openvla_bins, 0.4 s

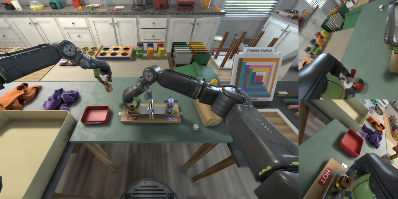R -90 38 613, 1 67 75, -100 2 0, 20, tips 14 22 124, 15 71 126, 6 43 75, -10 40 66, -22 39 60. L -233 -104 623, 0 66 75, -70 54 -47, 11, tips 15 -28 124, 15 -63 125, 7 -45 63, -10 -43 56, -22 -41 51. Base. Head 0 48. Camera 1390, 0 -67 -75

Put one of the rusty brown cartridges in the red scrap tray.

127 128 128 128 128 128 19 128 133 128 128 122 128 128 128 128 128 128 128 128 128 128 128 128 128 128 128 128 0 128 128 128 128 128 128 128 128 128 128 128 128 128 128 128 128 128 128 128 128
